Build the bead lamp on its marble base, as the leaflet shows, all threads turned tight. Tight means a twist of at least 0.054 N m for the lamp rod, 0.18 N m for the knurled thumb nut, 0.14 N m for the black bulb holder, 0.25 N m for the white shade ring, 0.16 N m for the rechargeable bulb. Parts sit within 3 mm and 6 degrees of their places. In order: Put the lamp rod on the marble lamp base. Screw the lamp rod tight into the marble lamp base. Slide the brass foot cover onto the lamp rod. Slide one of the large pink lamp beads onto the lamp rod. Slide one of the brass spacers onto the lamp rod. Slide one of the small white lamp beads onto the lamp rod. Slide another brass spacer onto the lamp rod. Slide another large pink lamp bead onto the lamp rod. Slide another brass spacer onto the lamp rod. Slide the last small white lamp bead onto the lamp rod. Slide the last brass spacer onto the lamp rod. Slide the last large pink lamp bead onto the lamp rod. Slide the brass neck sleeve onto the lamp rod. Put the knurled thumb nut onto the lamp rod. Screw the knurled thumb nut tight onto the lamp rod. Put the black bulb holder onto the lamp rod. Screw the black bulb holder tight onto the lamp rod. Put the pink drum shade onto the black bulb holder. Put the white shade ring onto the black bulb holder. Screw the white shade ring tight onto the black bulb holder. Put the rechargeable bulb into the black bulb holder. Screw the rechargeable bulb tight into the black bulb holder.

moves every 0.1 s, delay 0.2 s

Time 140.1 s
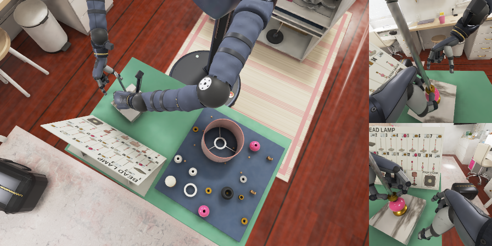C573 R417753374544582463436500423060t515496625i515597625m506543575r490541566l478539559e414672478 L438747358503591542600500494011t517472607i518436608m507455563r490457555l478458551e522655321

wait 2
Lt499496498i501506497
Lt500499499i501502499
L500501500500499500500t500501500i500499500
Lt500503500i500498500
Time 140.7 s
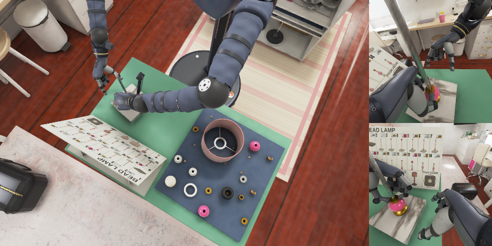C573 R417753374544582463436500423060t515496625i515597625m506543575r490541566l478539559e414672478 L438749358502591542600500494011t517472607i518436608m507455563r490457555l478458551e522659322

Lt499504500i499497500
L500500499t499505500i499496500
L500494492t499506500i499493500m500501505r500502504l500502503
L499488483t500504500m500501506r500501503l501503505
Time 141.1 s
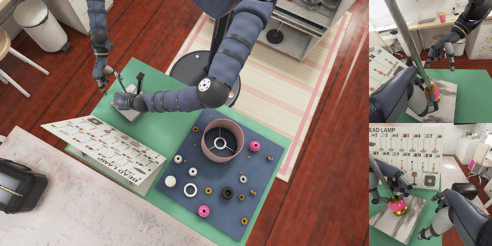C573 R417753374544582463436500423060t515496625i515597625m506543575r490541566l478539559e414672478 L438749358502591542600500495015t517474607i517434608m507455563r490457555l478458551e522658322

L499482475m500500506r500502507l500501503
L499480472m500500506r500501504l501501505
L499482475m500500505e509493495
L499487481m499500504r500500502l501501504e509496496
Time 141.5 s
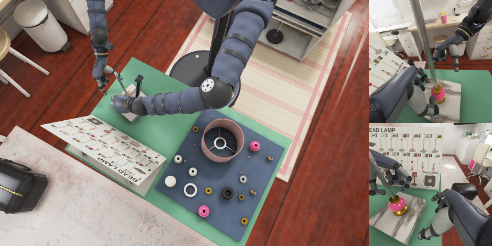C573 R417753374544582463436500423060t515496625i515597625m506543575r490541566l478539559e414672478 L438744352502591542600500495023t517480607i516427608m507456568r490459560l478460555e525656320

L499494490r500500502l500500502
Lm500500501r500500502
Lr500500502l500500501
hold
